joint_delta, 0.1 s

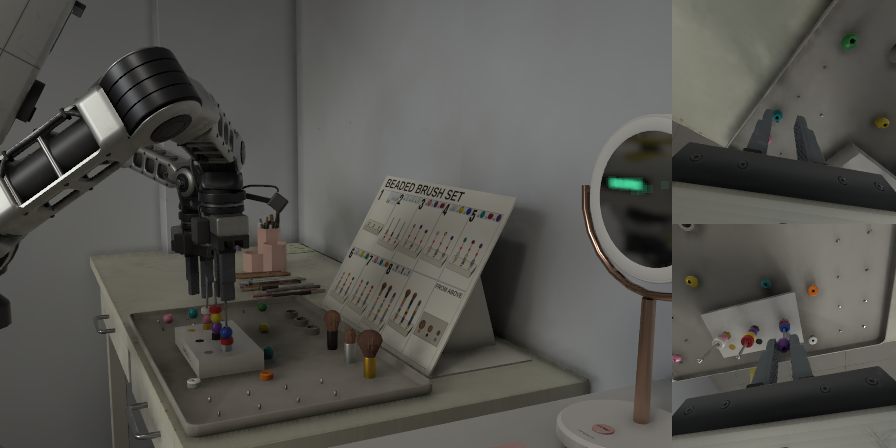R joints 128 22 -117 106 -58 72 64, 387 -63 878, 0 0 -100, 11 -99 0, 16. L joints 123 54 -124 118 -77 75 -92, 384 231 809, 1 0 -100, 52 -86 1, 29. Torso joints 241. Base. Camera 227 -1116 1147, 30 94 -16, 95 -30 0

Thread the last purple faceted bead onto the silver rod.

R477495483514472468515494 L488513489534473484525500 B500500500
